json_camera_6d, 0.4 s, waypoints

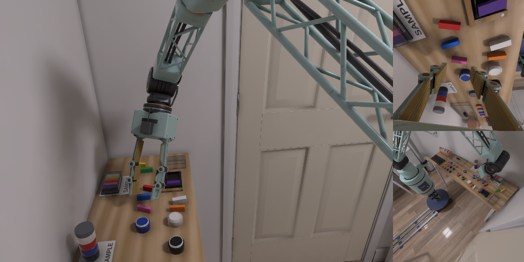R -160 181 873, -15 99 -6, 94 13 -31, 62. Camera 618, -3 -90 -44
{"arm": {"position": [-0.160, 0.181, 0.873], "rotation": [0.296, 0.100, 0.950, 0.943, 0.125, -0.308], "gripper": 0.062}}

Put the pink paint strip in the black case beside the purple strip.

{"arm": {"position": [-0.161, 0.180, 0.867], "rotation": [0.330, -0.335, 0.883, 0.944, 0.120, -0.307], "gripper": 0.062}}
